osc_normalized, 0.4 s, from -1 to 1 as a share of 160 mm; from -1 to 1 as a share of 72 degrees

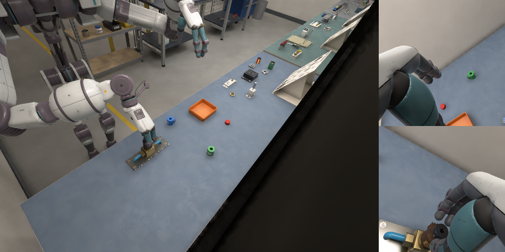R 751 67 128, -1 0 -100, 99 -11 -1, 34, tips 21 31 153, 34 85 155, 9 85 155. L 649 382 424, 0 0 -100, -100 0 0, 119, tips 21 14 152, 30 -130 154, 6 -130 154. Camera 1213 -183 804, -43 50 -75, 68 73 9

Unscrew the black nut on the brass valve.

[-0.007, -0.006, -0.005, 0.000, 0.000, 0.000, 0.59, -0.001, 0.027, 0.000, 0.001, -0.043, 0.000, 0.000, -0.040, 0.000, 0.001, -0.003, 0.000, 0.000, 0.000, 0.000, -1.00, 0.000, 0.000, 0.000, 0.000, 0.000, 0.000, 0.000, 0.000, 0.000]
